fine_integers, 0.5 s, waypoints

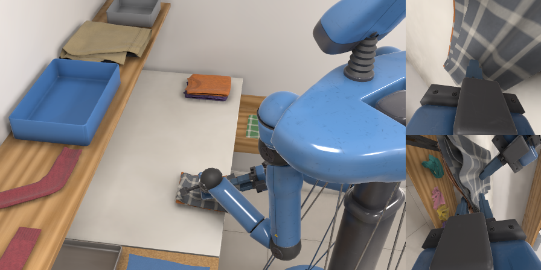R 381 87 783, 53 78 -33, 19 27 94, 28. L 430 201 782, 53 -26 -81, -72 36 -59, 0. Base. Camera -619 1016 2083, 63 -48 -62, -60 -80 2
38056,8694,78279,6825,22133,15673,2763,42953,20110,78174,-14269,23082,-7526,0,0,0,0

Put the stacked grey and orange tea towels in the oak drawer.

38548,9170,77905,6547,21227,16638,2761,42946,20077,78054,-14288,23108,-7515,0,-5,5,1
